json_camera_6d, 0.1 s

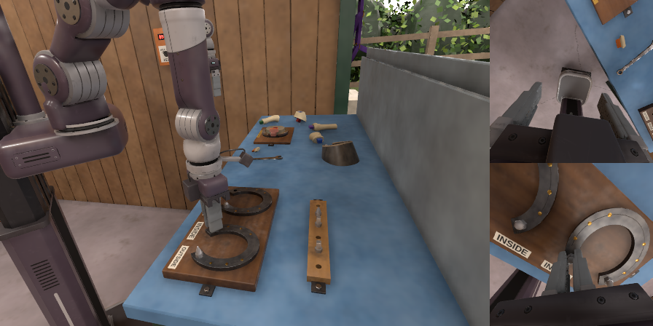R -69 130 570, 7 91 41, 54 31 -78, 12. L -134 -285 1043, 8 91 41, 52 31 -79, 94. Base. Camera 390, -8 -91 -40
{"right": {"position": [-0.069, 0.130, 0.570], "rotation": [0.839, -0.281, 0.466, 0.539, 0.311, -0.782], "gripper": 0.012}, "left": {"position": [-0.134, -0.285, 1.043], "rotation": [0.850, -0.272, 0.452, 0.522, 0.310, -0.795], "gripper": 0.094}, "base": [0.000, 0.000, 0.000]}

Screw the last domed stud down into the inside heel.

{"right": {"position": [-0.067, 0.130, 0.570], "rotation": [0.993, -0.107, 0.051, 0.090, 0.399, -0.912], "gripper": 0.000}, "left": {"position": [-0.134, -0.285, 1.043], "rotation": [0.849, -0.273, 0.452, 0.522, 0.309, -0.795], "gripper": 0.094}, "base": [0.000, 0.000, 0.000]}
